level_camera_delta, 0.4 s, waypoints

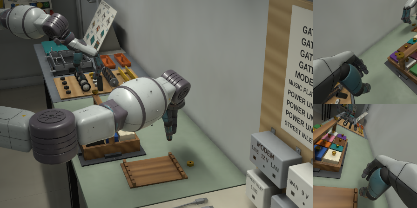R 33 753 1477, 0 100 1, 10 -1 99, 33, tips 21 32 154, 33 85 155, 9 85 155. L -308 682 1892, 1 100 1, -98 1 -20, 32, tips 21 -32 153, 34 -84 155, 9 -84 155. Base. Camera 1708, -1 40 92, 100 2 0

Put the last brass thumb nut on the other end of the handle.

R568552440499514500501t500500500i500500500 L500501500500500500500t500500500i500500500m500499500 B500500500
